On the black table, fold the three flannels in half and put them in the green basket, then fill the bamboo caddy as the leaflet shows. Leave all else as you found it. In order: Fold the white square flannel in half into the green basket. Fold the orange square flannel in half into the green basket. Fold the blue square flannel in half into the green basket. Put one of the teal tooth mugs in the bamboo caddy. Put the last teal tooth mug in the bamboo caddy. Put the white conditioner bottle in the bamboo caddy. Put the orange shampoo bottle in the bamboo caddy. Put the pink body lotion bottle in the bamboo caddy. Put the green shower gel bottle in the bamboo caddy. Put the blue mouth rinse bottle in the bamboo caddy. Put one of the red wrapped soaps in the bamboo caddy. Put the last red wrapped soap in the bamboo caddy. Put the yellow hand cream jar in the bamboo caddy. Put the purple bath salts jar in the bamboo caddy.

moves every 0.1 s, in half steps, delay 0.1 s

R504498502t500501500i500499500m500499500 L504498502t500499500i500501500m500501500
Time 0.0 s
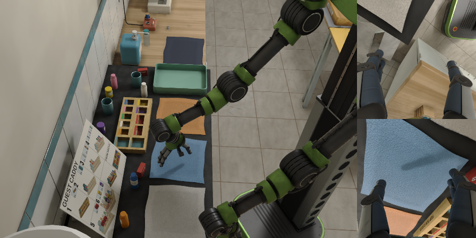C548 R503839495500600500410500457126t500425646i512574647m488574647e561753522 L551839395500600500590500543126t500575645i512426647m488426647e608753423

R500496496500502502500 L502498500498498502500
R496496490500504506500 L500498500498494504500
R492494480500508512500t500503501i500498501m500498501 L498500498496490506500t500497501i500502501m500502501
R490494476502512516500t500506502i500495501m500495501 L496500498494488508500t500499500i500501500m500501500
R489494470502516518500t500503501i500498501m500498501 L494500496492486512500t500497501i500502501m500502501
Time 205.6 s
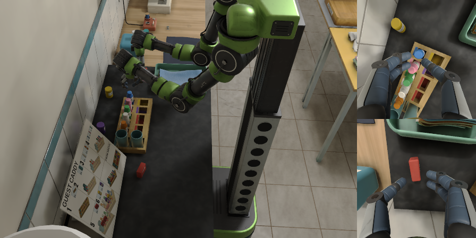C548 R453835654500600499515499401041t500471645i512528647m488529646e537777607 L447813587470591528594524524018t500517646i512482647m488482647e519770514

L565486447512512523500t500495500i500505500m500505500
L569486442509514522500t500495500i500505500m500505500
L570488435507516523500t500495500i500505500m500505500
L570488426504516525500t500495500i500505500m500505500
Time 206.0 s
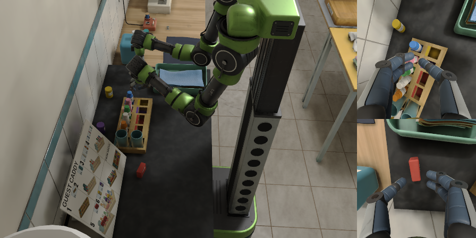C548 R453835654500600499515499401041t500471645i512528647m488529646e537777607 L457811579461585536592534520008t500512645i512487647m488487647e530776506

L566490414500516527500t500495500i500505500m500505500
L561490404495518530500i500505500m500505500
L554490396489520531500t500499499i500501499m500501499
L551490393485520532500t500495498i500504498m500504498
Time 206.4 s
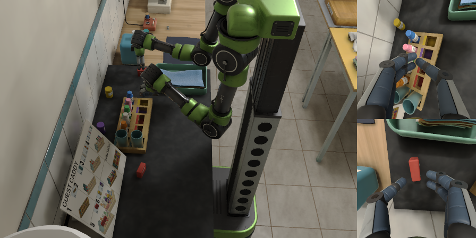C548 R453835654500600499515499401041t500471645i512528647m488529646e537777607 L469809563451577541586550509000t500506646i512494647m488493647e552780490

L547492390480520531500t500492496i500506497m500506497
L547494390477522530500t500490496i500507497m500507497
L545496391473522525500t500495498i500505499m500504499
L543502395469524523500t500499500i500501500m500501500
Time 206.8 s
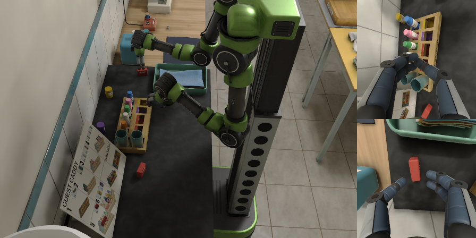C548 R453834653500600499515499401041t500471645i512528647m488529646e537777607 L477807544443572540576565492000t500503644i512495646m488495645e569778480

L538508399464522518500
L534514404463520515500
L530514406461518511500
L526512410462516508500
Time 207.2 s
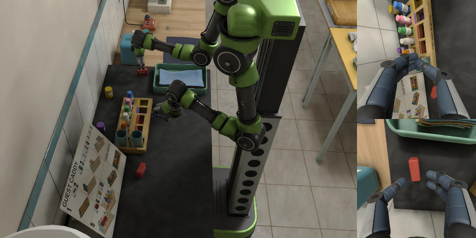C548 R453834653500600499515499401041t500470645i512528647m488529646e537777608 L483809527440573533566568469000t500504645i512495646m488495646e581774475

L519508436471510506500
L510504466483504502500
hold
L502500499
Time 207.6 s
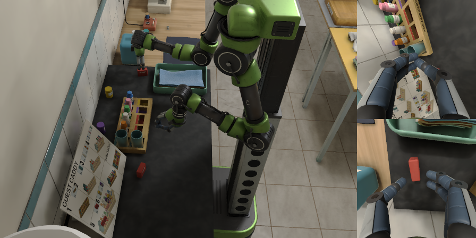C548 R453834653500600500515500401041t500471645i512528647m488529646e537777608 L486810517440576525562564454000t500504645i512495646m488495646e585772474

hold
L504498495498500501500
L510500468486504503500
L518502439472510503500
